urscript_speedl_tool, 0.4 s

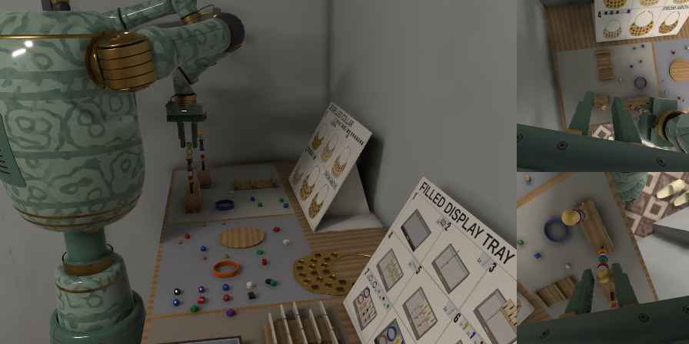R -228 407 1487, 0 100 0, -99 -1 12, 26. L -160 183 1644, 38 92 -10, -24 0 -97, 26. Base. Camera 591, -1 32 95, 100 4 0

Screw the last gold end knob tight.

speedl(in_tool([-0.001, 0.000, 0.001, 0.00, 0.00, -0.02]), a=5) # right
rq_move(236) # right
speedl(in_tool([0.000, 0.000, 0.000, 0.00, 0.00, 0.00]), a=5) # left
rq_move(194) # left
set_base([0.000, 0.000, 0.000])
